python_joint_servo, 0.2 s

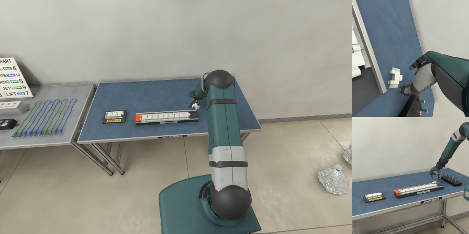R joints 10 60 84 -5 -34, 726 -128 926, 9 -36 -93, 96 29 -2, 38, tips 15 11 124, 15 83 125, 6 43 75. Torso joints 768. Base. Camera 14 159 1713, 60 -12 -79, -19 -98 0
arm.servo_j([0.180, 1.041, 1.469, -0.092, -0.601])
arm.gripper.move(0.038)
arm.move_thumb(0.015, 0.011, 0.124)
arm.move_index(0.015, 0.083, 0.125)
arm.move_middle(0.006, 0.043, 0.075)
torso.move(0.768)
base.move(0.000, 0.000, 0.000)

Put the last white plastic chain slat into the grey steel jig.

arm.servo_j([0.176, 1.077, 1.481, -0.190, -0.694])
arm.move_thumb(0.015, 0.010, 0.124)
